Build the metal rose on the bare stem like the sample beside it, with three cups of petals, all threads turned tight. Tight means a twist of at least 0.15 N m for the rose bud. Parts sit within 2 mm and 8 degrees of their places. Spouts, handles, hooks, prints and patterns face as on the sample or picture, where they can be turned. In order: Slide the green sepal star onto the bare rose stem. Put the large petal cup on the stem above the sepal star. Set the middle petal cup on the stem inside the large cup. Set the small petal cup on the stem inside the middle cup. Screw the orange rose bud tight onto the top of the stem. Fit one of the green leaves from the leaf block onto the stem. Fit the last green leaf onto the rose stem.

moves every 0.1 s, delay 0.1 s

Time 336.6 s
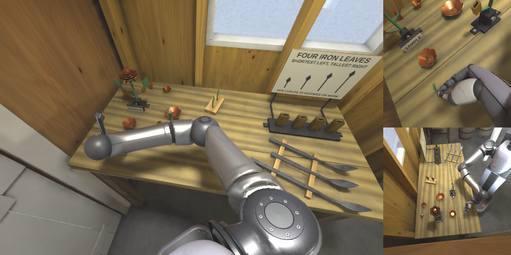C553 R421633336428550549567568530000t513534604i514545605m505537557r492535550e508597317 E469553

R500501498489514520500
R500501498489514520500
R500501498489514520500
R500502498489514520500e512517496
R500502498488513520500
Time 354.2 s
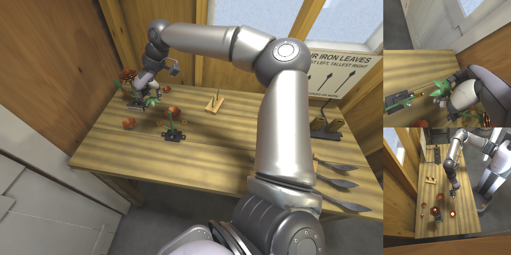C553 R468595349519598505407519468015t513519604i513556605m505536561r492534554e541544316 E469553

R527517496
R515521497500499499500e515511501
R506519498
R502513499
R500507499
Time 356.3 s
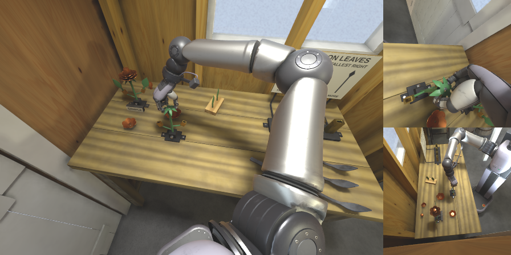C553 R479606349520598505408521468015t513519604i513556605m505536561r492534554e551548315 E469553

R499504498
R499508498
R499511498
R499511499i499500500
R499508499t500497500i500504500m500500501r500500501
Rt500491501i500511501
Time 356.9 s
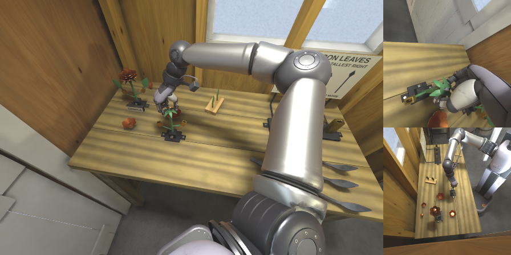C553 R479608348520598505408521468015t513519604i513556605m505536561r492534554e551549316 E469553

Rt500488500i500515500m500500501r500500501
Rt500490500
hold
hold
Ri500501500
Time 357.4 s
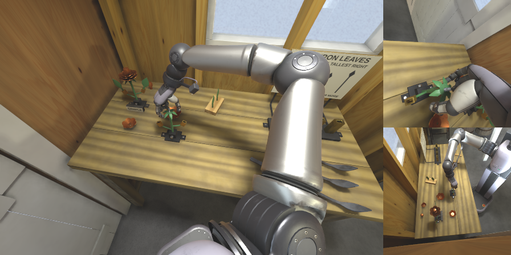C553 R479610348520598505408521468033t513507605i513571605m505536562r492534555e551549316 E469553

Rt500497500i500503500
R500494499
R500488499i500503500
R500481499
R499478499t500496500i500504500
R498481501500499501500t500488499i500511499
R496487506t500488499i500511499
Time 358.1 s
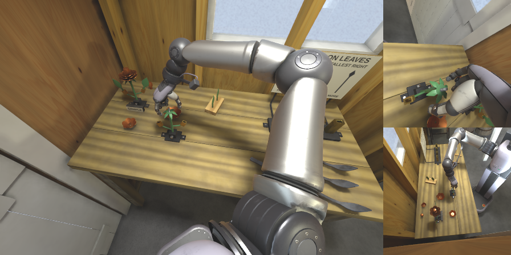C553 R479606349520598505408521468041t513503605i513577605m505536562r492534555e551548315 E469553

R492496516499497502500
R489505527498495503500
R488515540497492505500
R491524548497489507500
R497530549497488507500
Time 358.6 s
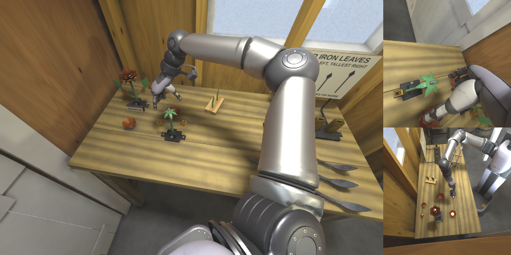C553 R476604356517598504409517463059t513491604i512588604m505536562r492534555e545550318 E469553

R503533544497488507500
R505528533498491506500
R504521522499493504500
R503512511
hold
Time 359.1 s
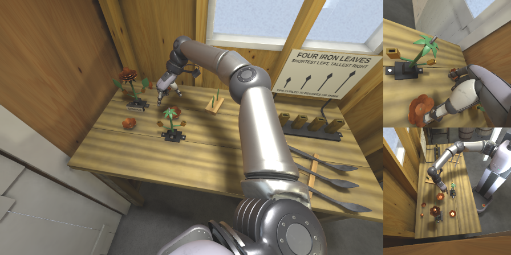C553 R476616371508600501414508450059t513491604i512588604m505536562r492534555e531562323 E469553

hold
R500500500
hold
hold
hold
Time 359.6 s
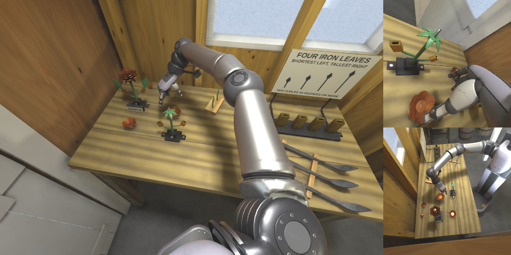C553 R477617373508600502415507448059t513491604i512588604m505536562r492534555e528564323 E469553

hold
R500499497
R500499496 B502499500
R501499494 B505499500
R502499492 B507498500
R502500489 B509498500
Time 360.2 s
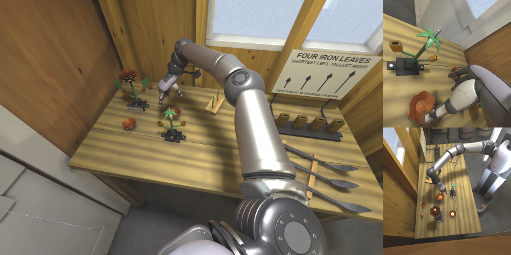C553 R477617373508600502415508448059t513491604i512588604m505536562r492534555e529564324 E469553

R503499486 B511497500
R504498483 B513497499
R504499481 B514497499
R505499480e525496496 B515497499
R505499478 B515496500
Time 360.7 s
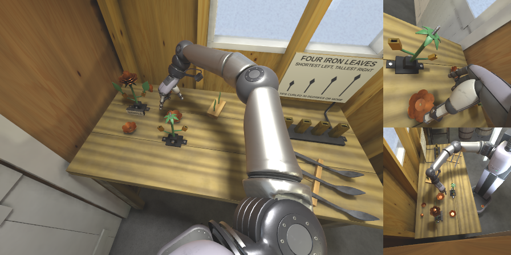C553 R478617368508600502415508448059t513491604i512588604m505536562r492534555e536561323 E469553

R505499478 B515496500
R505499478 B515496500
R505499478 B515496499
R504499478 B515496499
R504499480 B513497500
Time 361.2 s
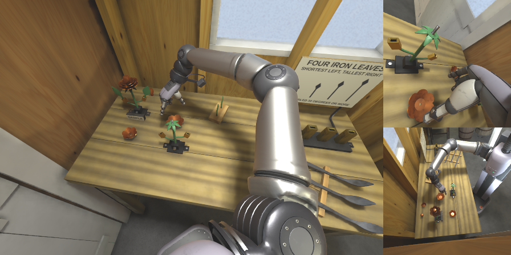C553 R480617360508600502415508448059t513491604i512588604m505536562r492534555e545559321 E469553

R504499482 B512498500
R503499483 B510498500
R503498486 B508498500
R502499489 B505498500
B503499500
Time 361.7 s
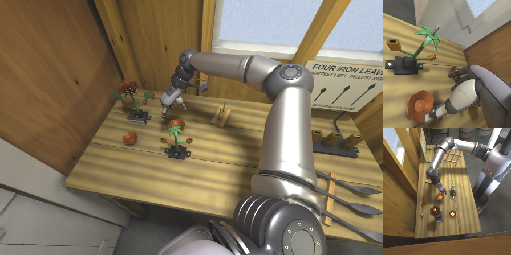C553 R482617353508600502415508448059t513491604i512588604m505536562r492534555e551558319 E469553

R501499495
hold
hold
hold
hold
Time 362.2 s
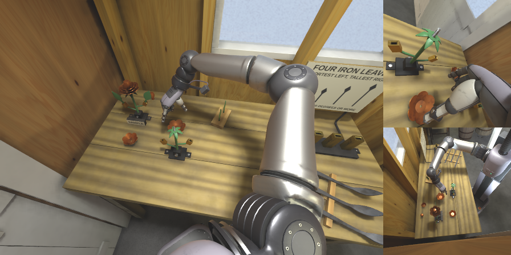C553 R482617352508600502415507448059t513491604i512588604m505536562r492534555e552558318 E469553

R500503502500499501500
R500507505500498501500
R500517512499495503500
R500526517499492504500
R499535518498490505500
R499539515499489505500
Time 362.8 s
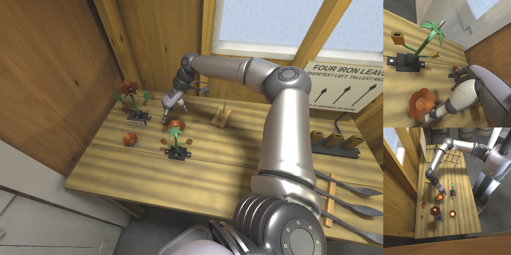C553 R482621355505600501417505445059t513491604i512588604m505536562r492534555e550560320 E469553

R499534509499491504500
R500525504500494503500
R500515501
hold
hold
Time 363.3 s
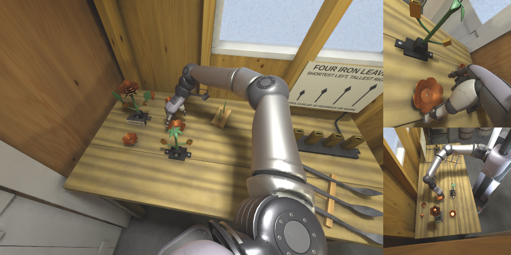C553 R482633359500600500423500436059t513491604i512588604m505536562r492534555e544568322 E469553

hold
hold
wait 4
R499504498500499500500
R499511498
R499520498
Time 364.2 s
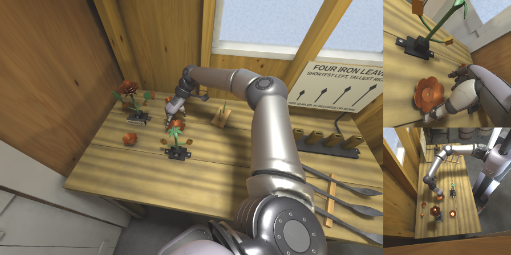C553 R482635359500600500423500436059t513491604i512588604m505536562r492534555e543568323 E469553

R499526498500499500500
R499527498
R499523499
R499515499
hold
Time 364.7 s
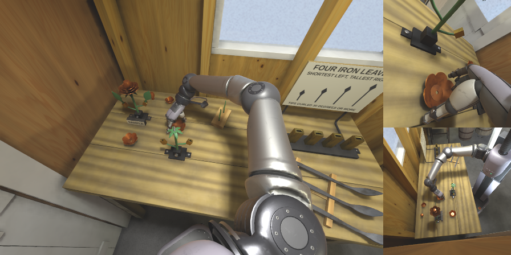C553 R482644358500600500424500435059t513491604i512588604m505536562r492534555e541572323 E469553

R500502499
hold
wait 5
Rt500507501i500493501
Rt500508501
Ri500494500
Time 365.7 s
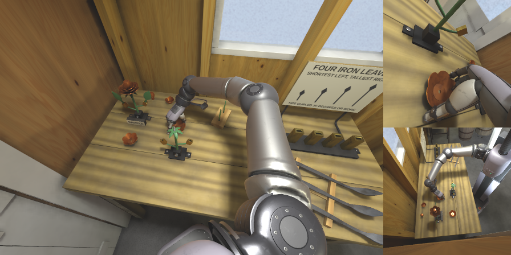C553 R482645358500600500424500435052t513494604i513583605m505536562r492534555e541573323 E469553

Rt500505500i500495500
Rt500504500i500496500
Ri500496501
Rt500508501i500492501m500500499r500500499
Rt500513501i501486501m500500497r500500497
Rt500514501i501486500
R499496499t500514500i501486500m500500497
R499493499m500500497r500500498
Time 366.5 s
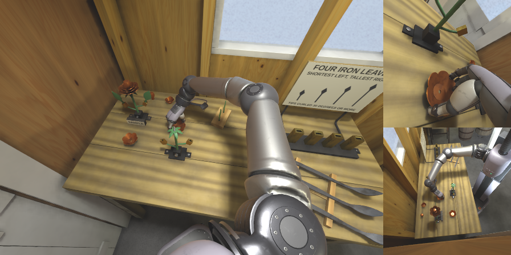C553 R482645358500600500424500435042t513501605i513575606m505536559r492534552e541573323 E469553

R499490499r500500498
R500489499t501514500m500500497r500500498
R500491498
Rm500500498r500500498
hold
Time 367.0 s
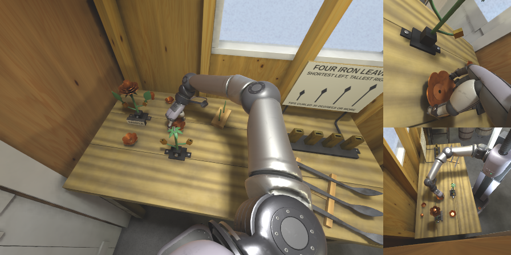C553 R482642359500600500424500435041t513502605i513575606m505536555r492534550e541572323 E469553

Rm500501498r500501498
R500498499
hold
R500497499
R500493499500501500500t501513501i500488500r500501499
R499487499500502500500
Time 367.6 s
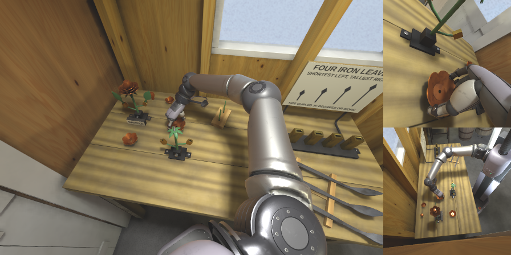C553 R482642358500600500424500435042t513502605i513575606m505537553r492535548e541571323 E469553

R500475498500504500500
R500464497500506500500
R501450496500508500500
R501440494500510500500t500515500i501487500e523476491
R502433489500511501500
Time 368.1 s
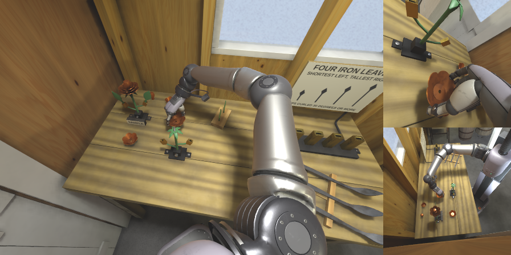C553 R482633358500600500421500439042t513501605i512575606m505537553r492536547e545567322 E469553

R503431484500511501500
R505434475500511501500
R506439467500511501500
R506445462499510500500
R505451459499509500500
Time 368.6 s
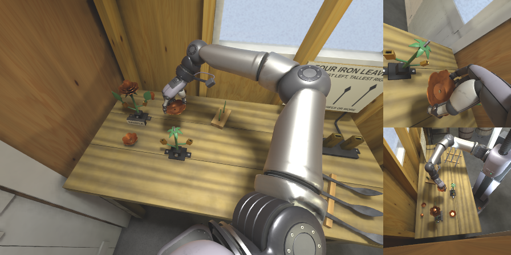C553 R483606351499600500412499453042t513502605i513576605m505537553r492536547e557557316 E469553

R504463455499508500500
R502475451499508501500
R501488452500507501500
R501496456500506501500
R500502467500504500500
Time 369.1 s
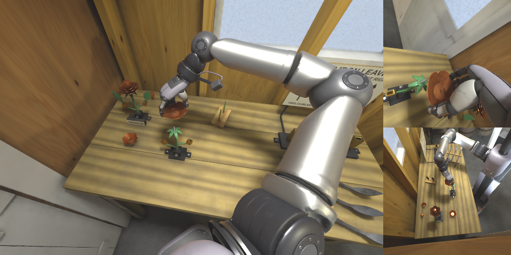C553 R485594336498600500407498462042t513502605i513576605m505537553r492536547e569554308 E469553

R500506478499503500500
R499510488
R499511494
R499509497
hold
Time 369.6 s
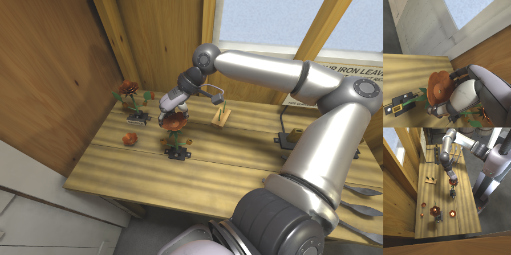C553 R485597327498600500406498466042t513502605i513576605m505537553r492536547e573556306 E469553

hold
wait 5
R499500500
hold
hold
R499499499
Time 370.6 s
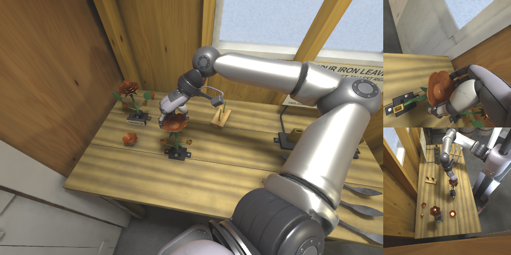C553 R485598327498600499406497466042t513502605i513576605m505537553r492536547e573557306 E469553

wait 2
R499500499501500499500
R498502499502500499500
R498504499
R498504499501500499500
R499504499
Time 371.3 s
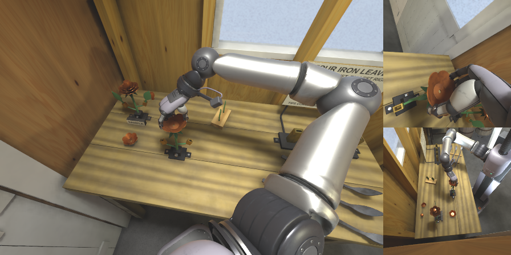C553 R484599327498600501406499466042t513502605i513576605m505537553r492536547e573556306 E469553

R500504499
R500505499
R500505499
hold
hold
